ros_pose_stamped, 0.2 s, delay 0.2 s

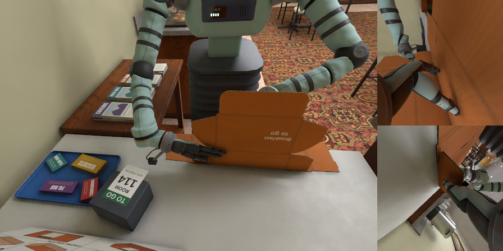R 547 -78 861, 77 61 -17, -64 75 -19, 23, tips 46 87 62, 22 119 83, 4 126 89. L 417 71 792, 67 13 -73, -24 97 -5, 81, tips 13 13 102, 18 -88 104, 3 -90 105. Base. Camera 894 -72 1324, -75 -9 -66, -8 100 -6
right_pose: {position: {x: 0.5471, y: -0.0779, z: 0.8607}, orientation: {x: -0.323, y: 0.695, z: 0.150, w: 0.624}}
right_gripper: {position: 0.0232}
right_thumb: {thumb_x: 0.0465, thumb_y: 0.0870, thumb_z: 0.0624}
right_index: {index_x: 0.0223, index_y: 0.1193, index_z: 0.0832}
right_middle: {middle_x: 0.0043, middle_y: 0.1264, middle_z: 0.0889}
left_pose: {position: {x: 0.4169, y: 0.0707, z: 0.7923}, orientation: {x: -0.123, y: 0.923, z: 0.024, w: 0.365}}
left_gripper: {position: 0.0806}
left_thumb: {thumb_x: 0.0127, thumb_y: 0.0131, thumb_z: 0.1023}
left_index: {index_x: 0.0177, index_y: -0.0878, index_z: 0.1043}
left_middle: {middle_x: 0.0031, middle_y: -0.0896, middle_z: 0.1052}
base: {forward: 0.0000, left: 0.0000, turn_left: 0.000}

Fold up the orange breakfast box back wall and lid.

right_pose: {position: {x: 0.5068, y: -0.0638, z: 0.8650}, orientation: {x: -0.416, y: 0.684, z: 0.100, w: 0.591}}
right_gripper: {position: 0.0248}
right_thumb: {thumb_x: 0.0471, thumb_y: 0.0868, thumb_z: 0.0625}
right_index: {index_x: 0.0224, index_y: 0.1206, index_z: 0.0820}
right_middle: {middle_x: 0.0022, middle_y: 0.1300, middle_z: 0.0787}
left_pose: {position: {x: 0.4146, y: 0.0727, z: 0.7807}, orientation: {x: -0.120, y: 0.926, z: 0.032, w: 0.357}}
left_gripper: {position: 0.0717}
left_thumb: {thumb_x: 0.0270, thumb_y: 0.0005, thumb_z: 0.1055}
left_index: {index_x: 0.0266, index_y: -0.0723, index_z: 0.1070}
left_middle: {middle_x: 0.0032, middle_y: -0.0895, middle_z: 0.1053}
base: {forward: 0.0000, left: 0.0001, turn_left: 0.000}
